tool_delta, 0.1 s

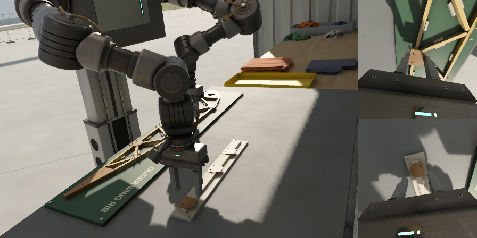R -36 441 658, 0 100 0, -87 0 49, 51. L -7 441 1170, 0 100 0, -82 0 57, 38. Base. Camera 498, -5 36 93, 99 13 0

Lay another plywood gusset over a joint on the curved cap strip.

R501500507 L500499503500500500490 B500500500
